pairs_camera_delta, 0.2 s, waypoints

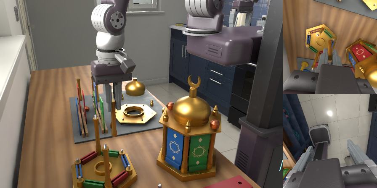R 506 -350 1178, 0 92 39, 92 -15 36, 94. L -77 30 621, -1 92 39, 93 -14 35, 14. Base. Camera 464, 0 -92 -39

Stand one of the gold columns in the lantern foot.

L: position x=+23 y=+37 z=-31 rotation rx=-0.5 ry=+0.0 rz=-0.2 grip=-14 | base forward=+0 left=+0 turn_left=+0.0
